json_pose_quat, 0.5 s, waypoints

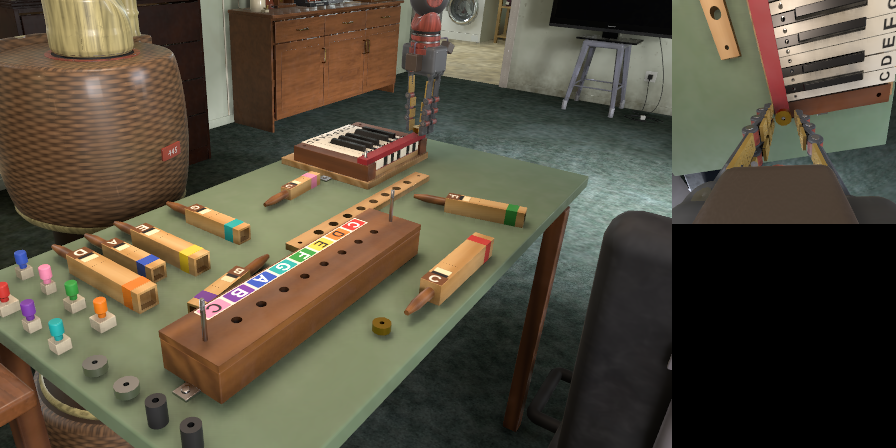R 643 353 86, 1 1 -100, -91 41 0, 33. Base. Camera 926 -950 468, -31 84 -44, 93 36 3
{"arm": {"position": [0.643, 0.353, 0.086], "rotation": [0.005, -0.543, 0.840, 0.000], "gripper": 0.033}, "base": [0.000, 0.000, 0.000]}

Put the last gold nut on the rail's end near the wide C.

{"arm": {"position": [0.651, 0.307, 0.134], "rotation": [0.005, -0.542, 0.841, 0.000], "gripper": 0.071}}
